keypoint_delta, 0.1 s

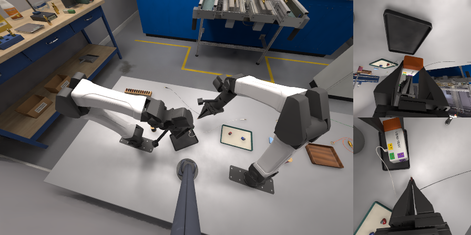R 126 532 336, -44 89 -10, -45 -12 89, 4. L 16 541 259, 49 80 35, -47 -10 88, 40. Camera 631, 0 85 53, 100 0 0

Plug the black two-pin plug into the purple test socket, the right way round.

R491498489499499502503501494 L500500500505501491495499508
